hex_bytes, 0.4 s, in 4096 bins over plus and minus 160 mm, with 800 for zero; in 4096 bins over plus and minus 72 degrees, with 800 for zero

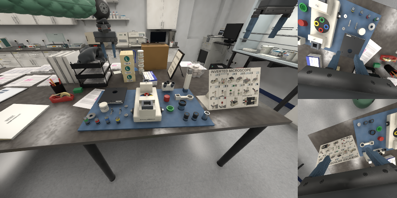R 510 39 542, 0 100 0, -100 0 -3, 110. L -233 148 634, 0 100 1, -99 0 -14, 42. Base. Head -1 36. Camera 1416, 0 60 80, 100 0 0

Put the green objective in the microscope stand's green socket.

7FE7FA803800800800000AA9AA6BFB8058017879DC800800800800800
